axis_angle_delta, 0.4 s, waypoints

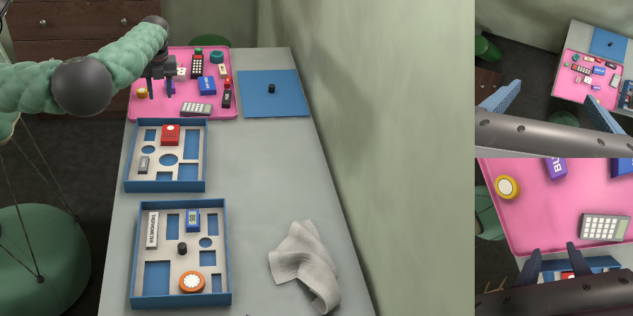R 626 -86 83, 0 0 -100, 100 2 0, 44. L 584 387 478, 43 0 -90, 0 -100 0, 110. Base. Camera 659 -1447 966, 12 75 -65, 99 -14 2

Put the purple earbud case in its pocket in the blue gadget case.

right position: 3.2 14.1 -2.0; rotation: 0.09 0.02 1.00 4.5
left position: 0.0 -0.1 0.0
base: 0.0 0.0 0.0
